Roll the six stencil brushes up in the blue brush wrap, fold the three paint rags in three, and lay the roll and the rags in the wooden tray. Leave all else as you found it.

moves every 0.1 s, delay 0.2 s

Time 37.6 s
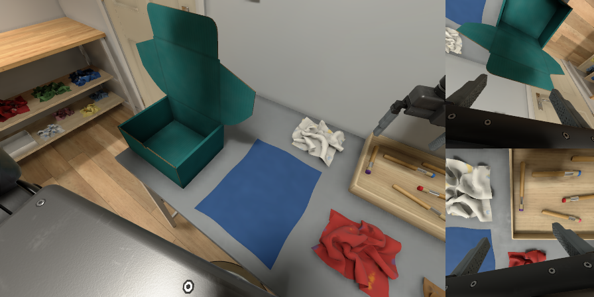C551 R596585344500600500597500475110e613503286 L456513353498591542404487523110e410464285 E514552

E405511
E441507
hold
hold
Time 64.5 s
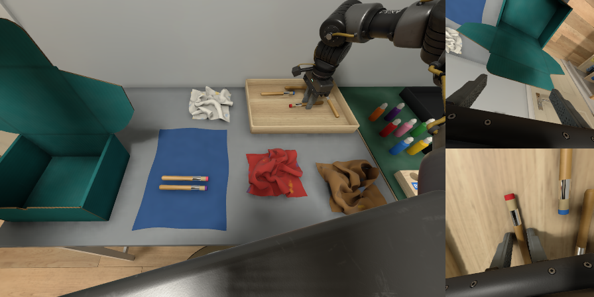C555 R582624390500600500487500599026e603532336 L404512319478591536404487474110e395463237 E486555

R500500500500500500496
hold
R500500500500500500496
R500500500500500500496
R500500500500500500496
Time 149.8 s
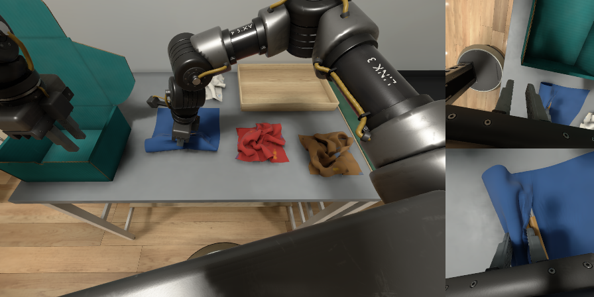C555 R465620345474596506502494600025e540532344 L421578310500600500502500600022e375492271 E486555

R500499506487500500497
R500499506488500500500
R500501506488500500500
R500501506489500500500
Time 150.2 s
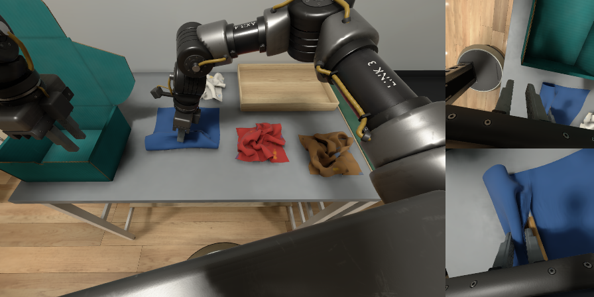C555 R465619348474596489502512599020e541535345 L421578310500600500502500600022e375492271 E486555

R500501505490500500500
R500500504492500500500
R500500502495500500500
hold
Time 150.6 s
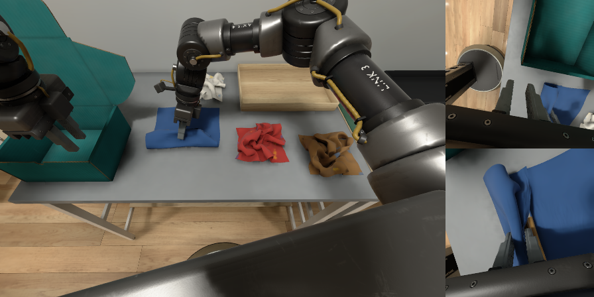C555 R465620350473593476502526597020e540537344 L421578310500600500502500600022e375492271 E486555

hold
R500500501500500500525
R500499505501500500500
R500499510
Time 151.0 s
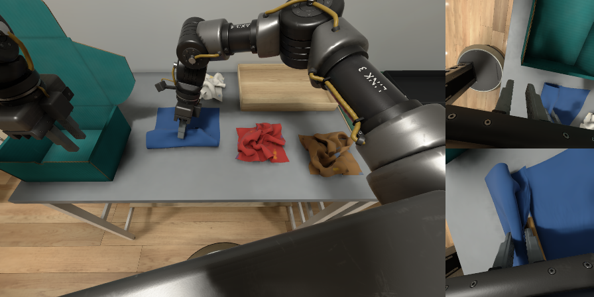C555 R465620350473593474502528596024e539538344 L421578310500600500502500600022e375492271 E486555

R500498512502500500500
R500498512502500500500
R500498510502500500500
R500499508
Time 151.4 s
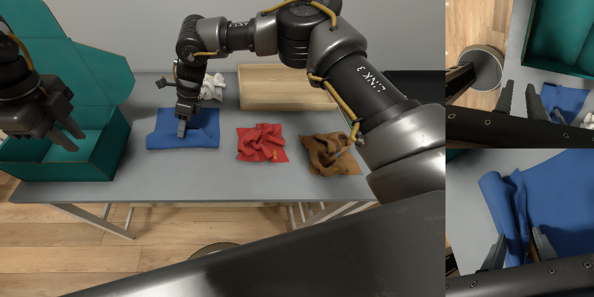C555 R465619354473593476502526597045e538537344 L421578310500600500502500600022e375492271 E486555

R500500505501500500500
hold
hold
hold
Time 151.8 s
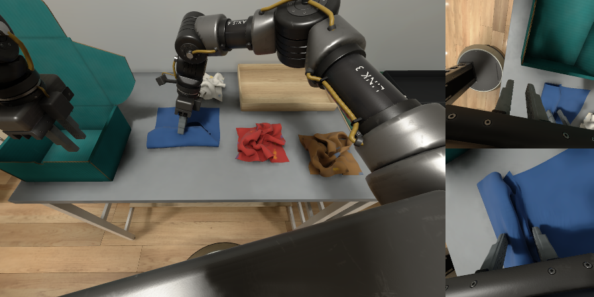C555 R465619357473594477502524597045e537537344 L421578310500600500502500600022e375492271 E486555

R500495501503500500540
R500489501506500500500
R500484499509500500500e508481499
R500483496510500500500
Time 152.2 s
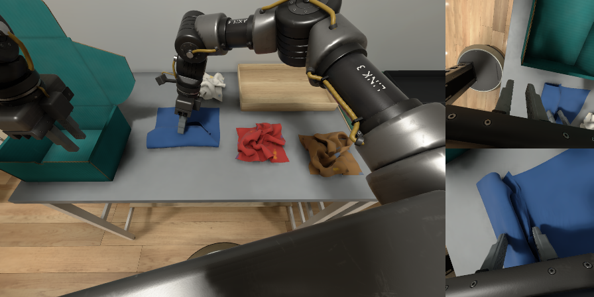C555 R465617357473594480502521598056e538535344 L421578310500600500502500600022e375492271 E486555

R500485490511500500500
R500489485510500500500
R501496484509500500500
R501500487507500500500
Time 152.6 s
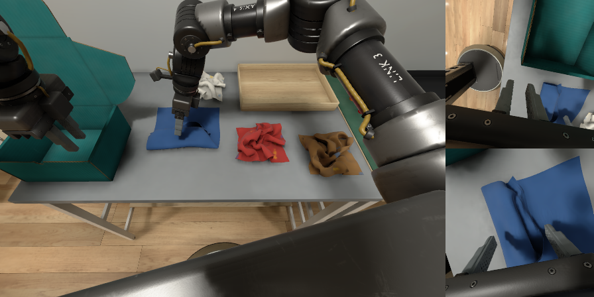C555 R465611353474596494502507600085e541528343 L421578310500600500502500600022e375492271 E486555

R500505492
R500508496
R500507499500500500500
hold
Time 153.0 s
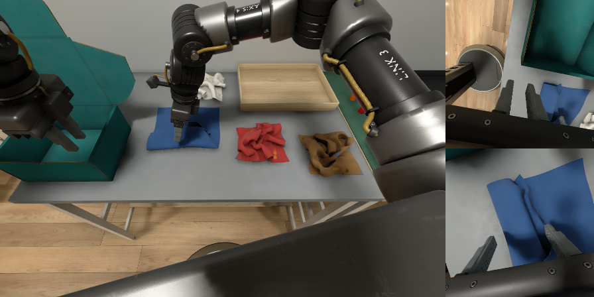C555 R465613350474596500502500600085e542528343 L421578310500600500502500600022e375492271 E486555

hold
hold
R500506500
R500512500
R500516500
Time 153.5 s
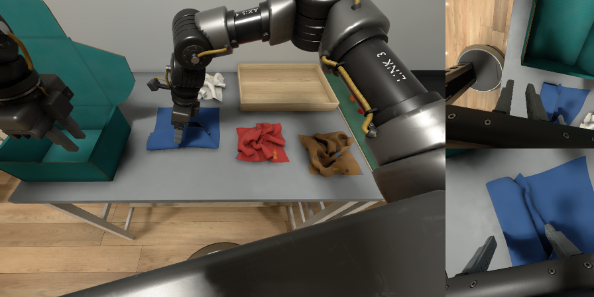C555 R465614350474596501502500600085e542529344 L421578310500600500502500600022e375492271 E486555

R500514500
R500513500
R500512500
R500510500
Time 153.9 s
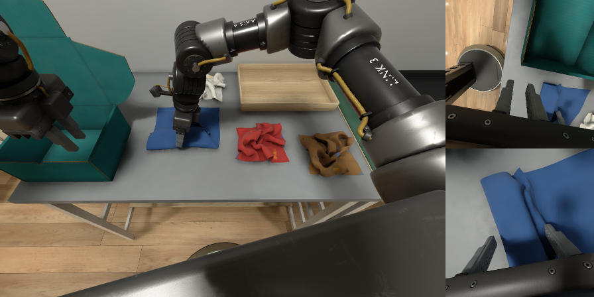C555 R465620350474596500502500600085e541533344 L421578310500600500502500600022e375492271 E486555

R500508500
R500507499
R500506499
hold
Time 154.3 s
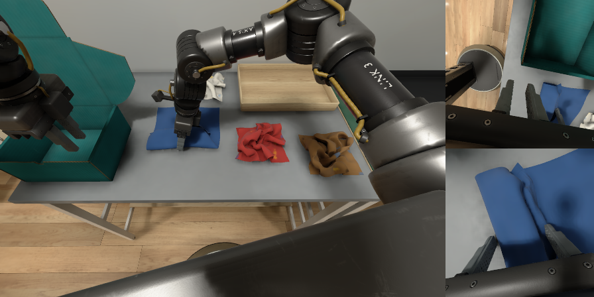C555 R465624350474596500502500600085e541536344 L421578310500600500502500600022e375492271 E486555

hold
hold
R500499500500500500497
R501499499501500500500
hold
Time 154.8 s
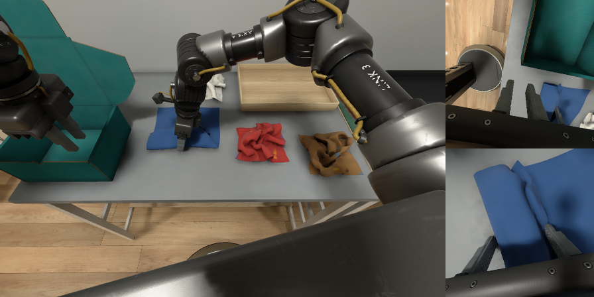C555 R465624350474596500502500600084e541536345 L421578310500600500502500600022e375492271 E486555

R500500498501500500497
R500500498
R500500498501500500497
R500499498
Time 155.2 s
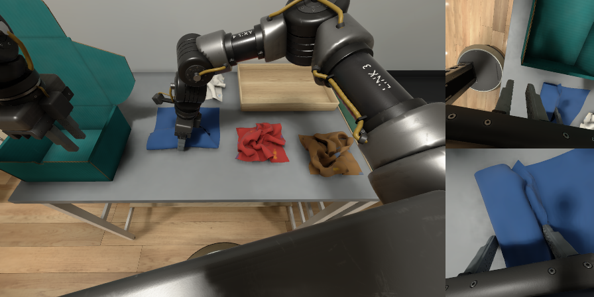C555 R465624349474596502502499600079e541536345 L421578310500600500502500600022e375492271 E486555

R500499498501500500497
hold
R500500498501500500497
hold
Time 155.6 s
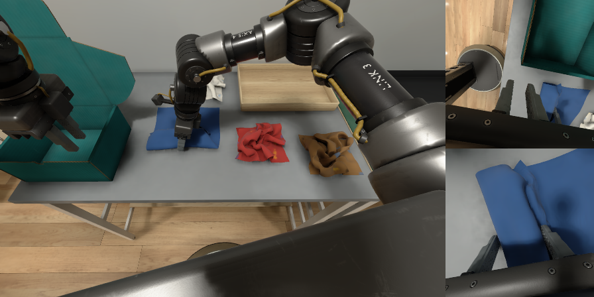C555 R465624348474596503502498600073e541536345 L421578310500600500502500600022e375492271 E486555

R500499498501500500497
hold
R500499498501500500497
hold
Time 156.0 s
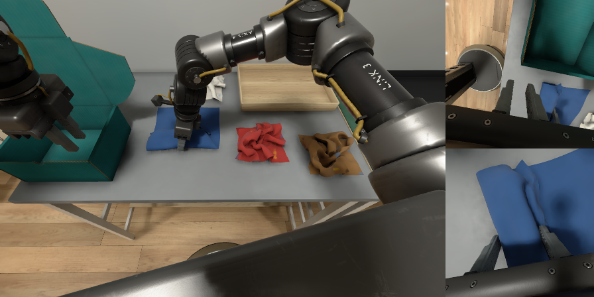C555 R465624348474596504502496600067e540536344 L421578310500600500502500600022e375492271 E486555

R500500498500500500497
R501500498500500500500
R501500498500500500497
R500500498
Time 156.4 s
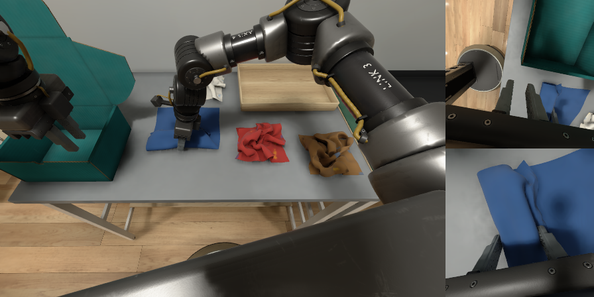C555 R465624347474596505502496600062e540535344 L421578310500600500502500600022e375492271 E486555

R500500498500500500497
R500500498
R500500498500500500497
hold
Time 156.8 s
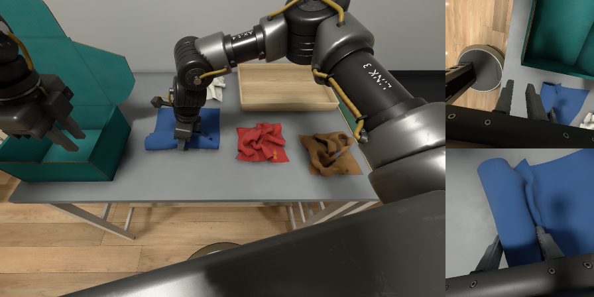C555 R465624346474596505502496600056e540535344 L421578310500600500502500600022e375492271 E486555

R500500498500500500497
hold
R500500498500500500497
R500499498
